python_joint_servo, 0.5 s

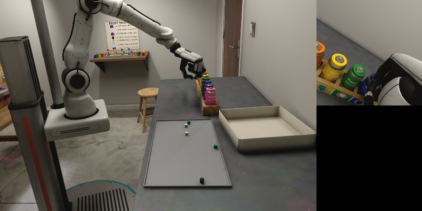R joints -10 13 108 -61 41 66, 685 24 135, 7 -6 -100, 86 -50 9, 0, tips 25 51 154, 26 80 156, 9 64 89, -15 61 79, -31 59 72. Torso joints 481. Base. Camera 142 -1244 517, 23 90 -36, 96 -27 -6
arm.servo_j([-0.177, 0.230, 1.894, -1.057, 0.709, 1.147])
arm.gripper.move(0.000)
arm.move_thumb(0.025, 0.051, 0.154)
arm.move_index(0.026, 0.080, 0.156)
arm.move_middle(0.009, 0.064, 0.089)
arm.move_ring(-0.015, 0.061, 0.079)
arm.move_little(-0.031, 0.059, 0.072)
torso.move(0.481)
base.move(0.000, 0.000, 0.000)

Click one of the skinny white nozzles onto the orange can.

arm.servo_j([-0.245, 0.421, 1.575, -0.836, 0.683, 0.812])
arm.move_thumb(0.025, 0.057, 0.151)
arm.move_index(0.027, 0.074, 0.153)
arm.move_ring(-0.015, 0.062, 0.079)
arm.move_little(-0.031, 0.059, 0.073)
